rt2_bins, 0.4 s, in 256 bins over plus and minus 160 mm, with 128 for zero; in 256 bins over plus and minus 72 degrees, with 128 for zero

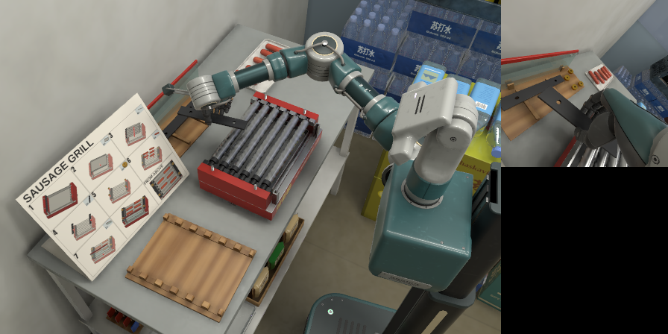R 623 -301 145, 1 1 -100, 12 -99 -1, 29, tips 16 26 124, 21 70 125, 4 70 125, -12 68 122, -28 67 109. Base. Camera 215 621 1196, 18 -58 -79, -95 -30 1

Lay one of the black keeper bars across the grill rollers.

0 99 149 131 128 129 62 217 127 128 128 128 128 128 128 128 128 128 128 128 128 128 128 128 128 128
